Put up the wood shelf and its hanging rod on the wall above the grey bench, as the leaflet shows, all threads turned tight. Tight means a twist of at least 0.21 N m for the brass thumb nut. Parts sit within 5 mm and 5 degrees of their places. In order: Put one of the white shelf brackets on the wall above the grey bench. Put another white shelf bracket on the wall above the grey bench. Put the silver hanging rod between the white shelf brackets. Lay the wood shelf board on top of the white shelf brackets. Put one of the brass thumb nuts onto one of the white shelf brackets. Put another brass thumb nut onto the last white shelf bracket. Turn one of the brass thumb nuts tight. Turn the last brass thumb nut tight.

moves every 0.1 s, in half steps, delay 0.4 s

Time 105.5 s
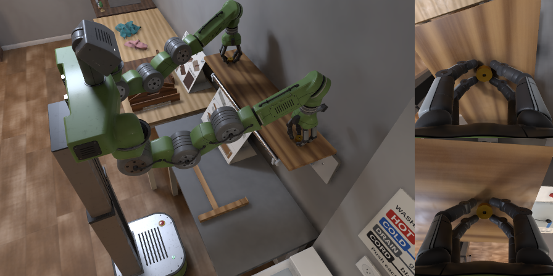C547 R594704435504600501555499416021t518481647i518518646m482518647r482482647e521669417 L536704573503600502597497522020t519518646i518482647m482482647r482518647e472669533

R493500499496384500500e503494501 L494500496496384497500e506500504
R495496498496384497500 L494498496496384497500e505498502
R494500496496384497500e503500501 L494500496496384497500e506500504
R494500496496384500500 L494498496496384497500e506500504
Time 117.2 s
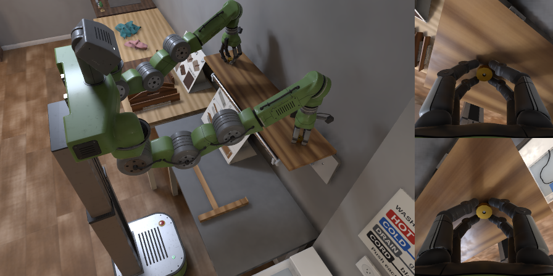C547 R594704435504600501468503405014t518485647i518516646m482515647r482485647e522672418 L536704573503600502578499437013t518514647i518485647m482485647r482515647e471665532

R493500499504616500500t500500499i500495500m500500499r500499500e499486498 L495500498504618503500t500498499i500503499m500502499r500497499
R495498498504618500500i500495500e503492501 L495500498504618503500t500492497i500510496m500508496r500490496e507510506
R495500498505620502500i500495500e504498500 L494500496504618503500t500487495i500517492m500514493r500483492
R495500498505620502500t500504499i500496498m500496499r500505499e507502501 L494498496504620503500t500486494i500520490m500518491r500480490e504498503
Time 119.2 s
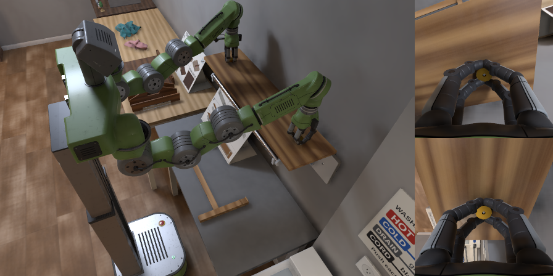C547 R594704435504600501593496535000t519494645i518506646m482507645r482495645e520668417 L536705573503600502500498600000t520503644i518494645m482497645r482506646e473671533

R493498499504620500500e507502501 L495496498505620502500e505500502
R495498498504618500500e505498502 L494496496504618500500
R495498498504620500500e502490499 L494498496503620501500e506508504
R493498499504612500500i501482491m501486494r501516492e500492500 L495498498503612501500
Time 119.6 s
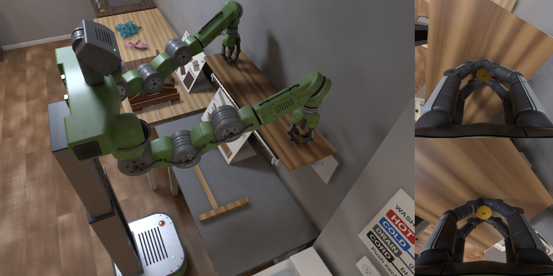C547 R594704435503600501591497459000t519494645i518506646m482507645r482495645e520667417 L536705573503600501571497571000t520503644i518494646m482497645r482506646e473670533

R495498498504570498500 L495496498503570501500
R495498498502526499500
R495498498500504500500
hold
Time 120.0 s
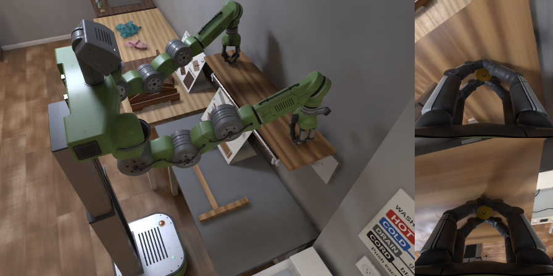C547 R594704435503600501515500401000t519494645i518506646m482507645r482495645e520666417 L536705573503600502598498479000t520503644i518494646m482497645r482505646e473672533

Rt499509496i501487494m501489495r501512494
R495496498500496500500t500503498i500495498m500496498r500504498 L494496496t499496498i500512494m500509495r500489494
R493494499499494498500t500499500i500501500m500501500r500499500 L494494496500494500500t499506501i500499499m500496500r500501499
R493494499499488498500t500499500m500501500r500499500e508510503 L496494495499486498500t499513502i500490501m500488502r500510501
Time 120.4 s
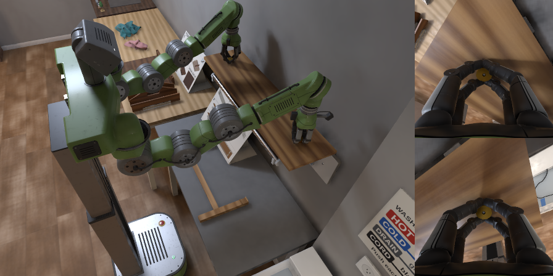C547 R594704435503600501494501400000t519494645i518506646m482507645r482495645e520665417 L536705573503600502591498459000t520503645i518494646m482497645r482505646e473672533

R495496498499478498500t500498500i500501500m500502500r500499500 L494494496499476498500t499513502i500489501m500487502r500511501
R495496498499456498500t500497500i500501499m500502500r500498500 L492496497499454498500t499510501i500490500m500488501r500512501
R493498499497430499500t500494500i500506499m500507500r500494500 L493500494499430498500t499503500i500494500r500505500
R495500498496406500500t499493501i500508499m500510501r500492500 L494502496497408499500i500499500m500499500r500501500
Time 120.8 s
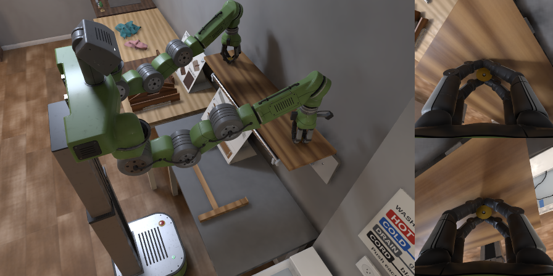C547 R594704435504600501497501400000t520492646i518508647m482508645r482493646e520665417 L536704573503600502592498462000t520507645i518492646m482494645r482507646e473672533

R495500498496392500500t499493500i500508499m500511501r500493500 L496502495496392497500t500499500
R495500498497386499500t499496500i500504500m500505501 L496500497496386497500e503490501
R495500498496384497500i500501501m500500501e505508502 L494500496496384497500i500501500m500501500e506500504
R494502496495384498500t500500501i500499501r500500501 L492498497496384497500e506502504
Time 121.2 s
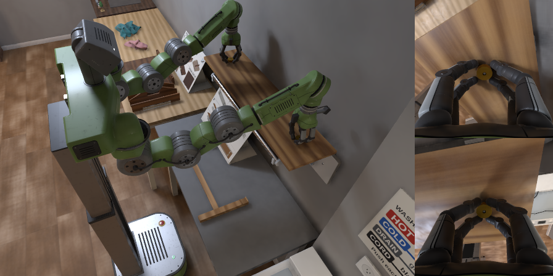C547 R594704435504600501537499407009t520488646i518513646m482512645r482489646e521668417 L536704573503600502600497502021t518518647i518481646m482481646r482518646e473670533

R492500497496384500500m500498500e504500503 L494500496496384497500e506500504
R493500499496384500500e503494501 L495498498496384497500e507500506
R493500499495384498500 L494502496495384498500e506500504
R493502499495384498500e504504503 L494502496495384498500e506502504
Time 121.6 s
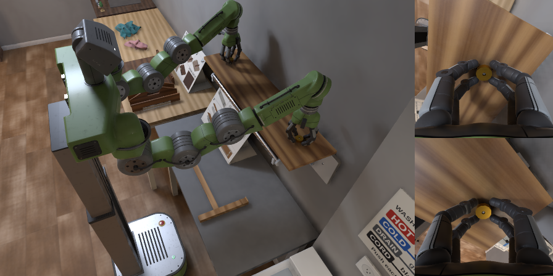C547 R595704435504600501594496467019t518482646i518518646m482519647r482483646e522671418 L536704573503600502564496577019t518517647i518483647m482483647r482517646e472667532

R495500498497384499500 L495500498496384497500e506500504
R495498498496384500500e503496501 L495500498496384497500e506500504
R494500496495384498500e501496502 L496500495496384497500e506502504
R494500496496384497500 L496500495496384497500e506502504
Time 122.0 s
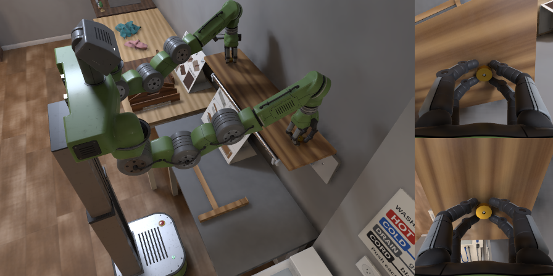C547 R594704435504600501586496551018t519483647i518517647m482518647r482483647e522671418 L536704573503600502483499599018t518517647i518483646m482483646r482517646e472668532

R493500499496384500500e504502500 L494500496496384497500e506502504
R495498498495384498500e505496502 L494500496496384497500t500499500e506500504
R495500498495384498500e503498501 L496500495496384497500e506500504
R495502498495384498500 L496500495496384497500e506500504
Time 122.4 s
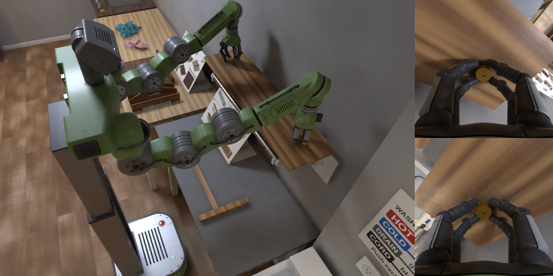C547 R594704435504600501517498598017t519484647i518517647m482518647r482483647e522670418 L536704573503600502414502551018t518517647i518483646m482483646r482517646e472667532

R495498498495384498500e504502503 L495500498496384497500e506502504
R495500498497384499500e503496501 L495500498496384497500e504502505
R493500499497384499500 L494498496496384497500t500501500e504502505
R492500497495384498500e504504503 L494498496496384497500e504502503
